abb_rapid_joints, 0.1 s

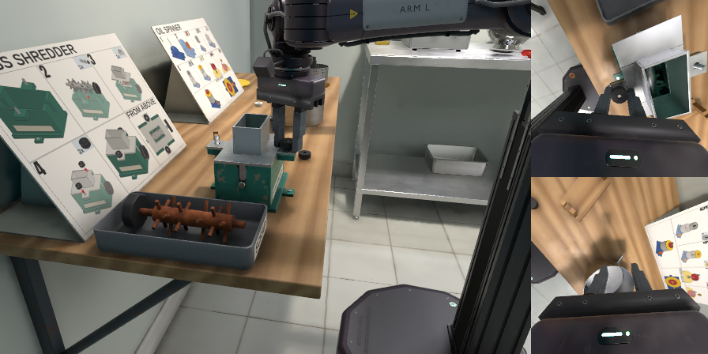R joints -5 2 -8 107 -6 -79 119, 493 -160 202, 37 6 -93, 90 -28 34, 42. L joints -6 3 10 94 -69 -86 -51, 382 230 106, 0 1 -100, 94 -35 0, 29. Torso joints 946. Base. Camera 239 874 351, 25 -87 -43, -96 -28 1
T_ROB_R: MoveAbsJ [-5.4,1.7,-8.0,106.9,-5.5,-79.4,119.4], vmax, fine, tool0;
T_ROB_R: g_MoveTo 42.3;
T_ROB_L: MoveAbsJ [-5.8,3.0,9.6,94.2,-68.6,-86.1,-51.3], vmax, fine, tool0;
T_ROB_L: g_MoveTo 28.6;
Set_torso [946.3];
Set_base [0.0,0.0,0.0];

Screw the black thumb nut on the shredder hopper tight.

T_ROB_R: MoveAbsJ [-5.4,1.7,-7.9,106.7,-5.5,-79.2,119.3], vmax, fine, tool0;
T_ROB_L: MoveAbsJ [-5.6,2.3,10.3,94.4,-70.0,-86.8,-65.2], vmax, fine, tool0;
T_ROB_L: g_MoveTo 17.4;
Set_torso [947.1];
Set_base [-0.1,0.0,0.0];
